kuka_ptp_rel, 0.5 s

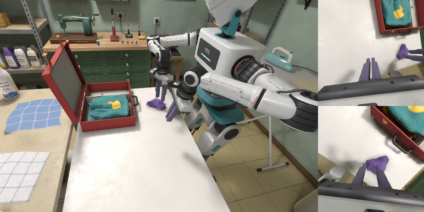R joints 79 22 -82 113 81 -98 63, 362 -39 92, 1 0 -100, 45 -89 0, 36. L joints 121 68 -116 126 -78 68 52, 396 219 170, 16 -26 -95, -7 -96 26, 7. Torso joints 345. Base. Camera 618 729 681, -24 -74 -63, -96 26 7

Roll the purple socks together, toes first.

R: PTP_REL {A1 -1.11, A2 0.46, A3 -1.24, A4 0.63, A5 -1.51, A6 1.12, A7 -3.16}
R: GRIP(25.8)
L: GRIP(8.3)
